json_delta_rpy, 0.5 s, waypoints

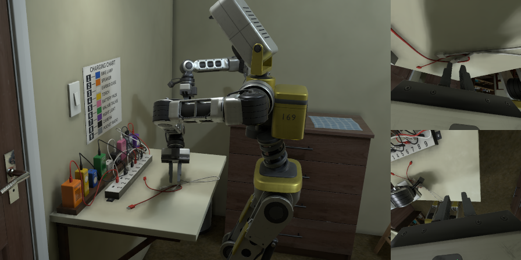R 377 -313 213, -10 34 -94, 0 -94 -34, 27. L 337 52 36, -15 64 -76, -97 -24 -1, 19. Base. Camera -22 1434 672, 19 -94 -29, -98 -21 3

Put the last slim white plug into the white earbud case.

{"right": {"position": {"x": -0.1, "y": 0.0, "z": -0.4}}, "left": {"position": {"x": 4.5, "y": 11.9, "z": 0.3}, "rotation": {"roll": -8.9, "pitch": -2.0, "yaw": 33.7}, "grip": 0.14}, "base": {"forward": -0.1, "left": 0.0, "turn_left": 0.0}}
